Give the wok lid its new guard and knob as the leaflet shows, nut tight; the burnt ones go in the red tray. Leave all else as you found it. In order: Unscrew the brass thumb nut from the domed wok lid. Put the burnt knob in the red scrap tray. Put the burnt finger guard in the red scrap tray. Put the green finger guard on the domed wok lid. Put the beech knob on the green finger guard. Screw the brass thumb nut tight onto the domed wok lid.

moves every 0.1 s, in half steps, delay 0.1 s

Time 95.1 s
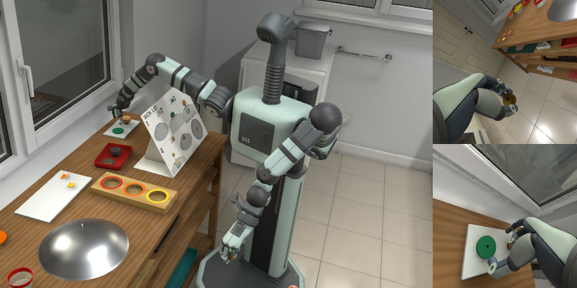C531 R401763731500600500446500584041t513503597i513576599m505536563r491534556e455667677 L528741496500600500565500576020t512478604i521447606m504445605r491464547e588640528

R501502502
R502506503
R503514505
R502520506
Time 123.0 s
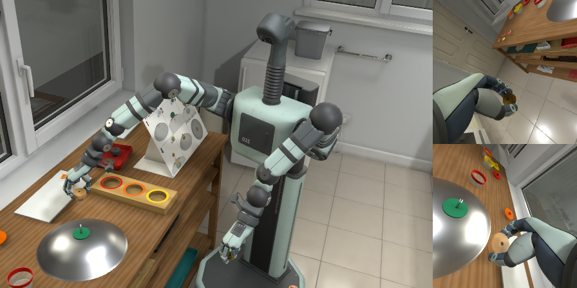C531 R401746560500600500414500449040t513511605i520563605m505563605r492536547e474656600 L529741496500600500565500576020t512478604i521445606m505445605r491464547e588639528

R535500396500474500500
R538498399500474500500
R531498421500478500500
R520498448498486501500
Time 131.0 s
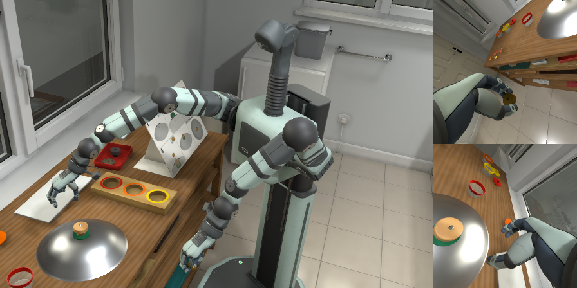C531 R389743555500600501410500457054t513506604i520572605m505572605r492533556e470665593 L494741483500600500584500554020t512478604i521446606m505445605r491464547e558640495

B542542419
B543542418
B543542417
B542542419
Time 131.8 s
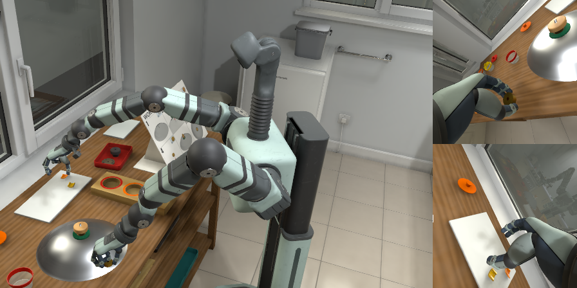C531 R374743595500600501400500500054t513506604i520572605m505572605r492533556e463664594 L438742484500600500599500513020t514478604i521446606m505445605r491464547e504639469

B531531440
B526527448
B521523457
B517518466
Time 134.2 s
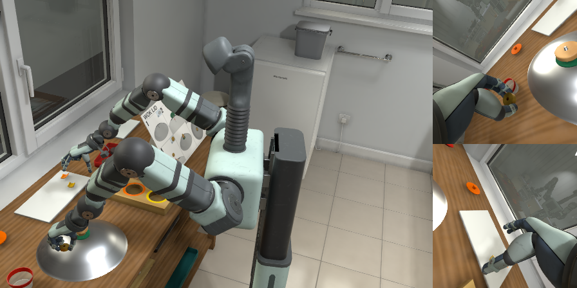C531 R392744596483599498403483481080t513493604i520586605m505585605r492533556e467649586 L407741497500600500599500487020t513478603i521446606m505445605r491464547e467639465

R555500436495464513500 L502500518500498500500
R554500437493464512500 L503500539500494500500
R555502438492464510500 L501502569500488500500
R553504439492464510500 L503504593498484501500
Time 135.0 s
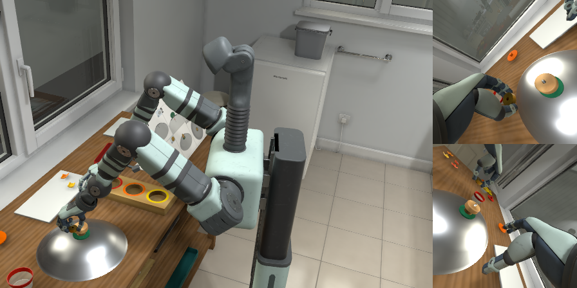C531 R414747568473593477429464440080t513493604i520586605m505586605r492533556e464653591 L407743524500600500600500503020t513478603i521446606m505445605r491464547e462643495

R537552455491464508500 L504524570500488500500
R529560468490466510500 L502520542501492502500
R518552480490474507500e478576542 L502510518
R510540490493482505500e488556535 L502502503
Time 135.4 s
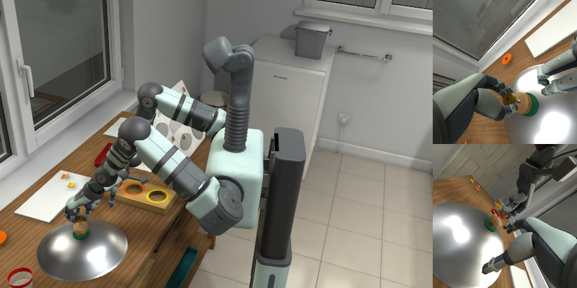C531 R420756560474590466446457428080t513493604i520586605m505586605r492533556e459665595 L407748537500600500599500511020t513478603i521446606m505445605r491464547e462648505

R505518497e494530516
R503506498500496500500e498510504 L502498496500500500500
hold
hold
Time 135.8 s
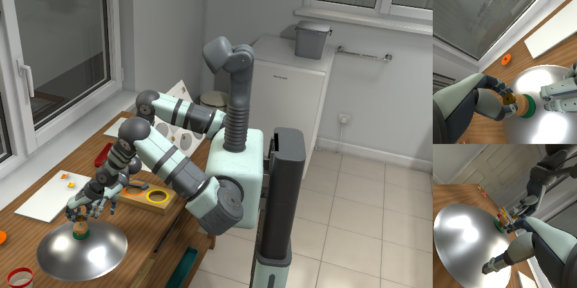C531 R421762559476589461453454424080t513493604i520586605m505586605r492533556e458672600 L407748537500600500599500512020t513478603i521446606m505445605r491464547e461649506

hold
hold
R501498497 L502498496
hold
hold
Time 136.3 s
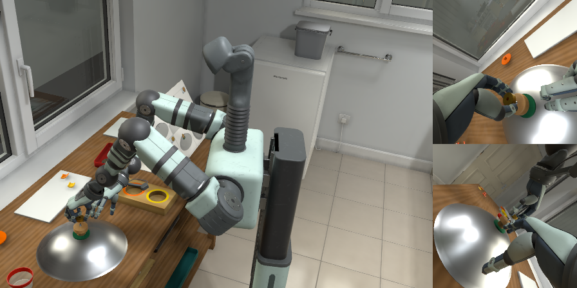C531 R421762559476589461453454425080t513493604i520586605m505586605r492533556e458672600 L407749537500600500599500512020t513478603i521446606m505445605r491464547e461649505

hold
R502502499
R503508498 L503500498
R502518496 L503502498
R502526496 L503504498
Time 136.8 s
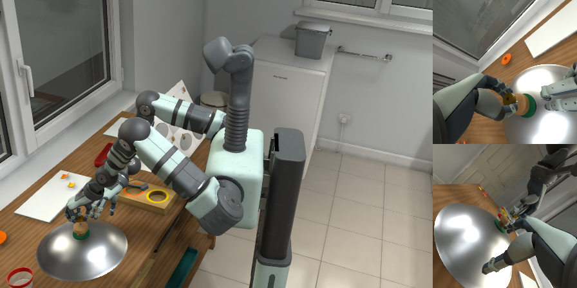C531 R421763558476589461453454424080t513493604i520586605m505586605r492533556e457674600 L407749537500600500599500512020t513478603i521446606m505445605r491464547e461649505

R503534498 L503504498
R503536498 L503502498
R503528498
R502520499
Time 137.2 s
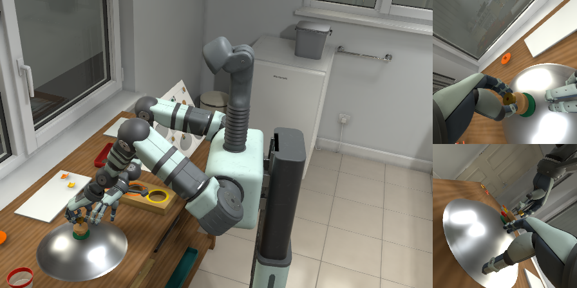C531 R421770558476589461453454425080t513493604i520586605m505586605r492533556e456680601 L408750537500600500599500512020t513478603i521446606m505445605r491464547e461649505

R503516501
R502516499
Rm500496502
R502514496i499497501m500495502
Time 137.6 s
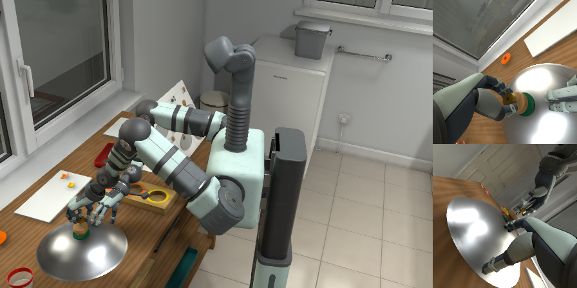C531 R421771558474588459454452425081t513493604i520588605m505589604r492533556e456682601 L408749537500600500599500512020t513478603i521446606m505445605r491464547e461649506

Ri499496501m500494502
Rm500493502
Ri499495501m500492503
Ri499495501m500492503
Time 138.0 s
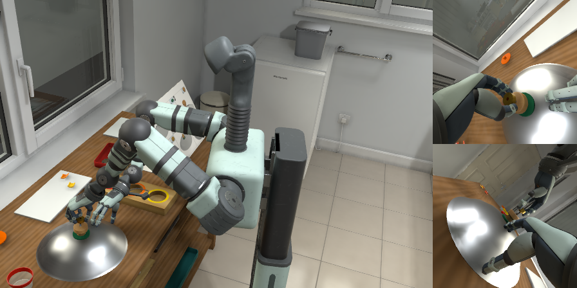C531 R421771558474587459454451426081t513493604i520587605m505589604r492533556e456683602 L408750537500600500599500512020t513478603i521446606m505445605r491464547e461650505

Ri499495501m500491503 L499500496
Lt502491498i498507498
Ri500496501m500491502
Rm500490502
hold
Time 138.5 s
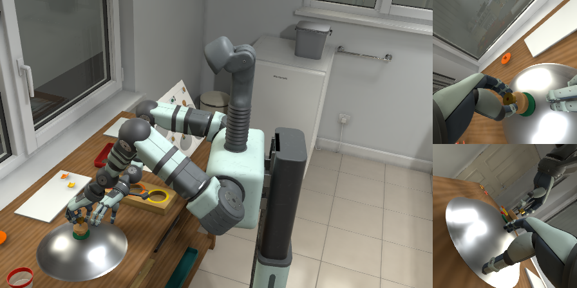C531 R421771558474587458454451426081t513493604i520585605m506588605r492533556e456683602 L408750537500600500599500512020t513478604i521446606m505445605r491464547e461650505

hold
Rm499489502 L499500498
L499502498
Ri500497501 L499506498
Rm500488502 L499508498
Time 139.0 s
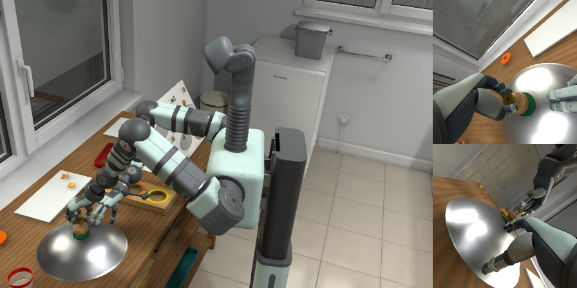C531 R421771558474587458454451426081t513493604i520585605m505588605r492533556e456683602 L408750537500600500599500512020t513478604i520446606m505445605r491464547e461650506

L499508498
Ri500497501 L501508497
Rm499488502 L501508497
Rm499487502 Lt500490498
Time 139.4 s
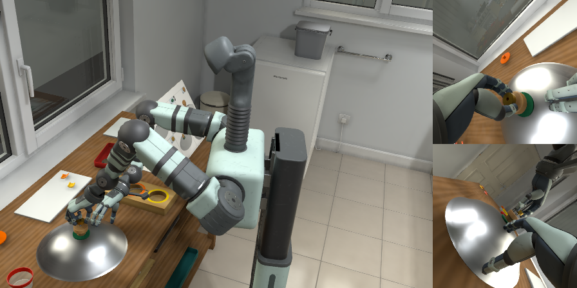C531 R421771558473587458454451426081t513493604i520585605m506587605r492533556e456683602 L408751537500600500599500512020t513478604i520446606m505445605r491464547e460651506

hold
hold
Ri500498501m500486502 L501504497
L501502497
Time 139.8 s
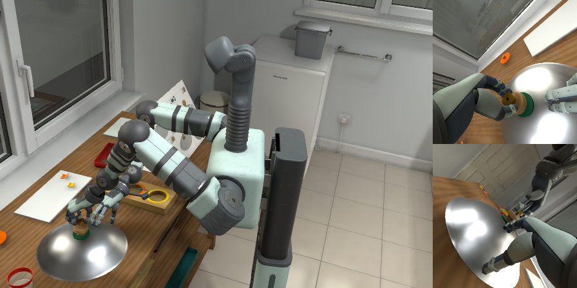C531 R421771558473587458454451426081t513493604i520585606m505587605r492533556e456683602 L408751537499600500599501512020t512479604i520447606m505445605r491464547e460651506

L501500494
L500498493
Rm499485502
L498502494
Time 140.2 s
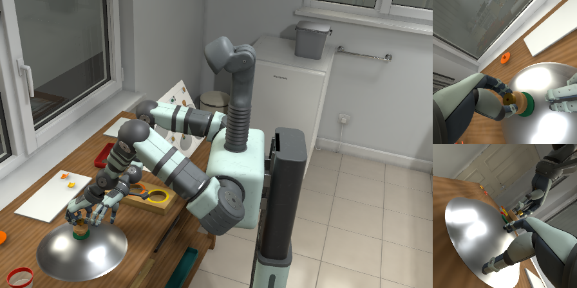C531 R421771558473587458454450426080t513493604i520585606m505587605r492533556e456683602 L408751537500600500599500512020t512479604i520446606m505445605r491464547e460651506

Ri501499500 L499506496
L499508496
L501508497
Ri500501499 L501506497
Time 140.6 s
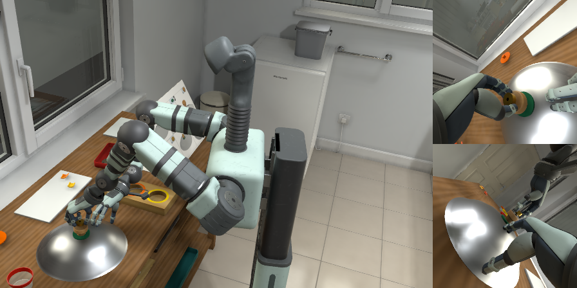C531 R421771558473587458454450426079t513493604i520583606m505586606r492533556e456683602 L407752536500600500599500512020t513478604i520446606m505445605r491464547e460651506

Ri500501499m499485501
Ri500502498
Ri501502498
Ri501503498
Ri501504497m500485501 L502504496500506500500
R504516499i501506496 L502504496499534498500
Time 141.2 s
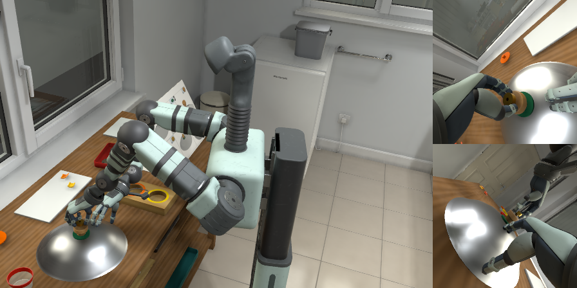C531 R421771558473587458454450426080t513493604i520584606m505586605r492533556e456683602 L407752536499600500599500511020t512478604i520446606m505445605r491464547e460652506

R503514498i501506496 L502504496499566498500
Ri500502500 L502506496501590497500
Ri499498502m499484501 L502506496501600497500
R504514499i499496503 L502506496501606497500
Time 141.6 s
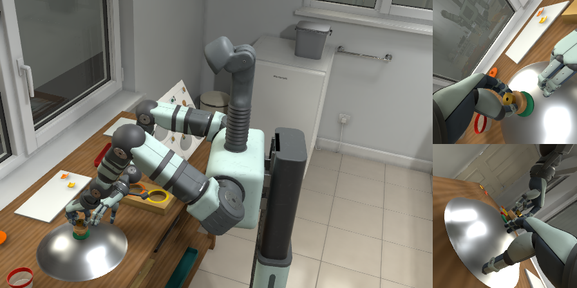C531 R421771558474587459454451426081t513493604i520589604m505586605r492533556e456682601 L407752536500600499589500454020t513478604i520446606m505445605r491464547e457649492

L502506496502608499500
Ri500498501m500485501 L501506497503608498500
L501506497502608499500
L501506497502606499500
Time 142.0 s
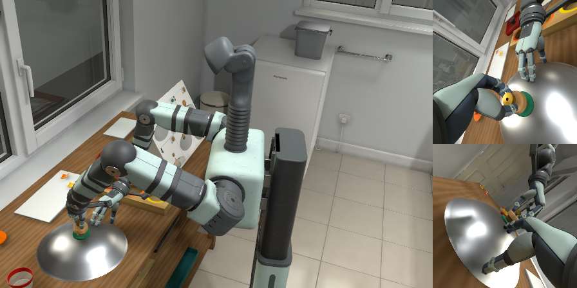C531 R421771558474587459454451426080t513493604i520586605m505585605r492533556e456682601 L407752536500600500532500405020t513478604i520446606m505445605r491464547e453655482

L501506497502608499500
L501506497502608499500
L501506497500606500500
L501506497500598500500
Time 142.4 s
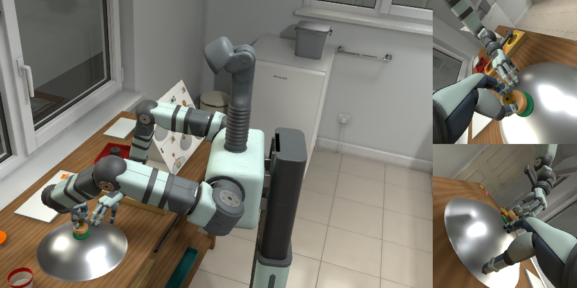C531 R421771558474587459454451426080t513493604i520586605m505585605r492533556e456682601 L407752536500600501457500410020t513478604i520446606m505445605r491464547e447670486

L501506497499586498500t499492498i499505499m500503499
L501506497499550498500t500497500i500502500m500501500
Rm501486501 L501504497500512500500t500501500i500500499m500499500
L502502496500470500500i500500499
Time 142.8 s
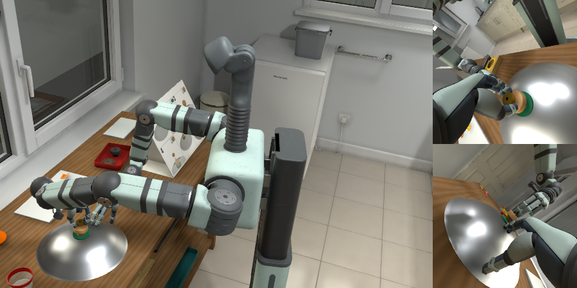C531 R421771558474587459454451426080t513493604i520586605m505586605r492533556e456682601 L407753536500600500426500433021t513478604i521445606m505445605r491464547e445682490

L502500496500436500500t500501500i500499500m500499500
L501498497500412500500t500501500m500499500e517414464
Rm500486501 L501498497498400501500t500503500i499497500m500497500
L501498497499398503500t500506500i499491500m500493500r500501502
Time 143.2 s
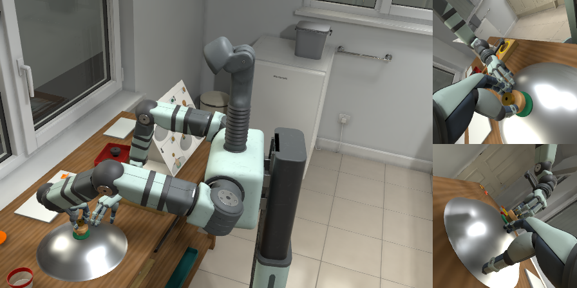C531 R421771558474587459454451426080t513493604i520586605m506585605r492533556e456682601 L407753536501600500467500406024t513480604i521444606m505442605r491464547e447670486

L501498497499398503500i499490499m500493500r500501504
L500498500499398503500t500503500i500494500r500501504
Rm500486501 L500496500498398501500i500499500m500499500r500501505
L501496502499398503500r500501504
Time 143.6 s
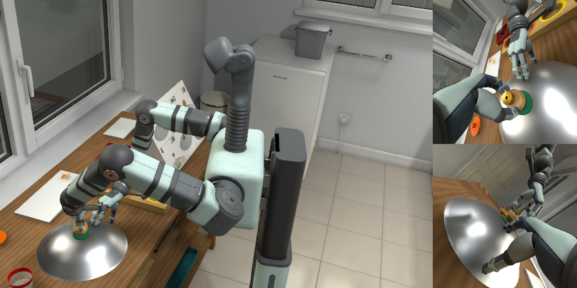C531 R421771558474587459454451426080t513493604i520586605m506585605r492533556e456682601 L407752536500600500540500408037t513485604i520435605m505435605r491465551e453655482

L501498502499398503500r500501503
L501498502499398503500i500501500r500501502
L498496501499398503500
L499498503499398503500
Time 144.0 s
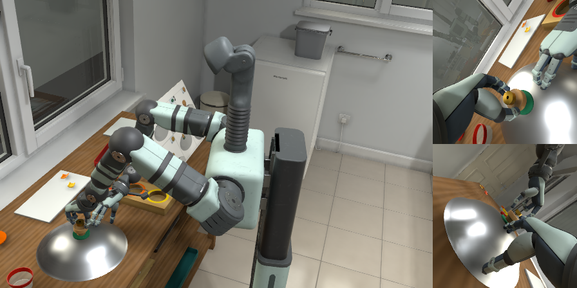C531 R421771558474587459454451426080t513493604i520586605m505585605r492533556e456682601 L408752536500600500592500461037t513485604i520436605m505436605r491466555e458648491

L498498504499398503500e508528582
Ri500499499m500487501 L499498503500396500500e495548567
L498500501500398500500e488564557
L501502502500404500500e491570557
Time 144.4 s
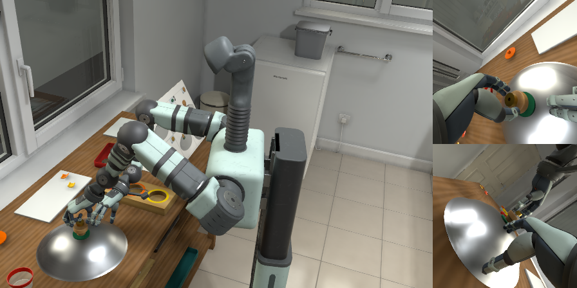C531 R421771558474587459454451426080t513493604i520585605m505586605r492533556e456682601 L407751536500600500591500541036t513485604i520436605m505436605r491466555e459656510

Rm500487502 L503502501500416500500
Ri500500501 L504502499500450500500
Ri500501501 L504500499500482500500
hold
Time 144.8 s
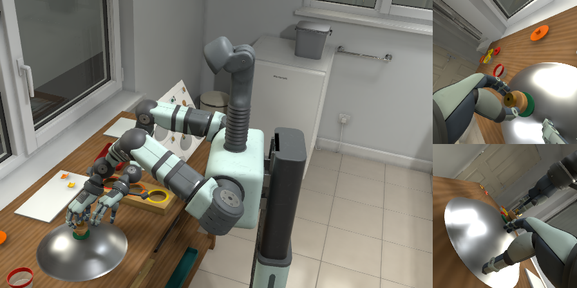C531 R421771558474587459454451426081t513493604i520586605m506587605r492533556e456682601 L408752536500600500568500573036t513485604i520436605m505436605r491466555e459664517

Rm499485501 L499500498
Ri500499500
hold
hold
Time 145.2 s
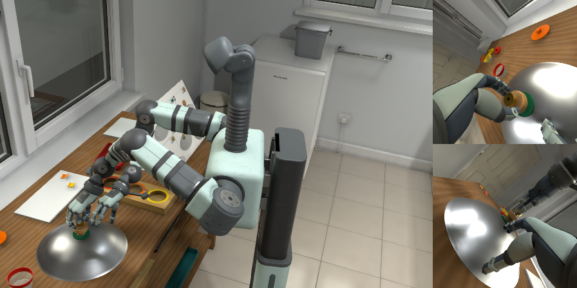C531 R421771558474587459454451426080t513493604i520586605m505586605r492533556e456682601 L407752536500600500568500574036t513485604i520436605m505436605r491466555e459664518

hold
L501502497t500497500i500503500m500503500
L499502496t500496500m500502500
L499502496t500499500i500502500m500501500
Lt500497500i500504500m500503500
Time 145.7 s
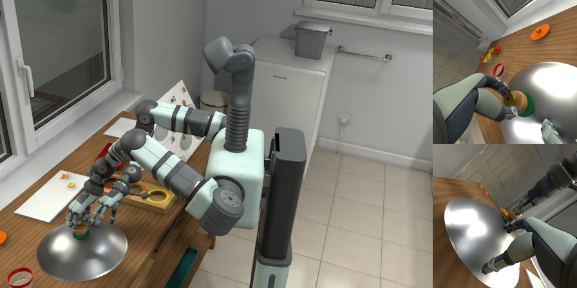C531 R421771558474587459454451426080t513493604i520586605m505586605r492533556e456682601 L407752536500600500568500573032t513483604i520439605m505438605r491466555e459665518

Lt500497500i500506500m500505500
Lt500496500
Rm500486501 Lt500497500i500506500m500505500
Lt500497500i500506500m500505500
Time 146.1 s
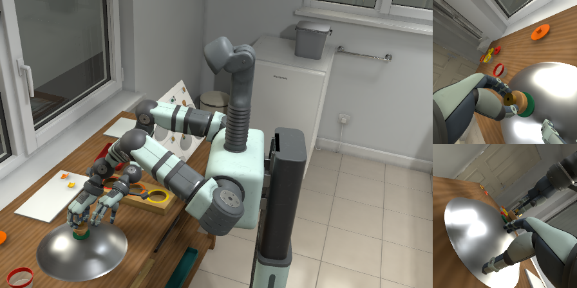C531 R421771558474587459454451426080t513493604i520586605m505586605r492533556e456682601 L407752536500600500568500573024t513480604i520444606m505442605r491466555e459665518

Lt500501500i500501500m500505500
Lt500499500i500503499m500501500
Lt500494499i499504499m500501499r500500499
Lt501489498i499506498m500503498r500500497
Lt500492498
L502500499500506500500t500492498i499507498m500504498
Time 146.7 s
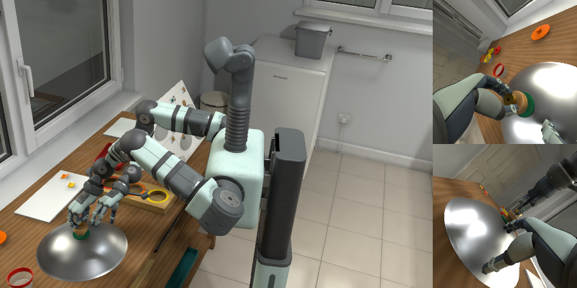C531 R421771558474587459454451426080t513493604i520586605m505586605r492533556e456682601 L407752536500600500568500573021t513479604i520446606m505445605r491466554e459665518

L501500497500534500500m500504499r500500498
L501498497500564500500t500492498r500500498
L502498499502588499500t501491498r500500498
L503500498501598497500r500500498
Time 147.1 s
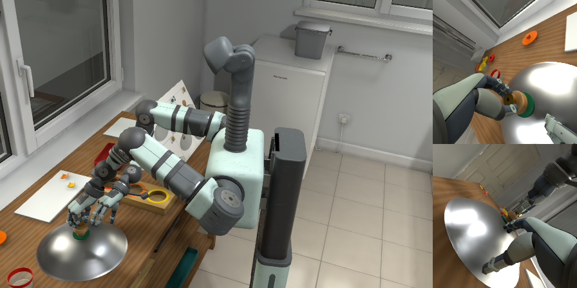C531 R421771558474587459454451426080t513493604i520586605m505586605r492533556e456682601 L407752536500600500583500556020t513479604i520446606m505446605r492466551e458660513

L503500498501602497500t501490498m500505498r500499498e487464407
L503500498502602499500t500489498i499508498r500499498
L503500498502604499500r500499498
L503502498501604497500
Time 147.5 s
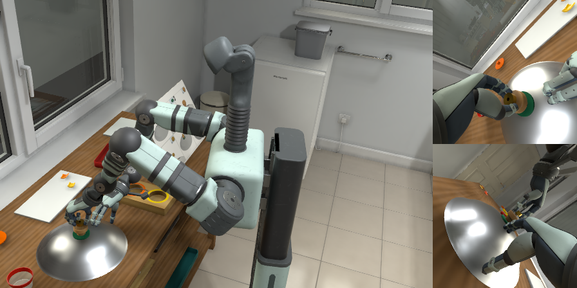C531 R421771558474587459454451426080t513493604i520586605m505586605r492533556e456682601 L407752536500600500599500486020t514478604i520446606m505445605r491466549e456652495

L503502498501604497500m500506498r500499499
L503502498502604499500
L501502497502604499500
L501502497501606497500
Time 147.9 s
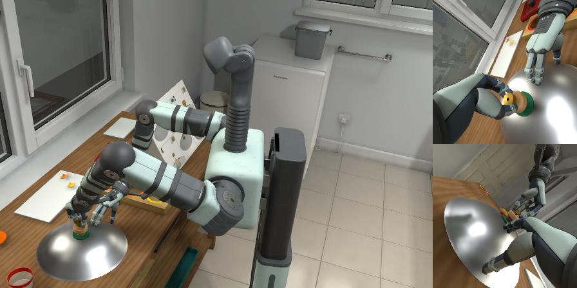C531 R421771558474587459454451426080t513493604i520586605m505585605r492533556e456682602 L407752536499600500556501417020t513478604i521446606m505445605r491464547e453655478

L501502497501606497500
L501502497501604497500
L501502497502604499500
L501502497502602499500
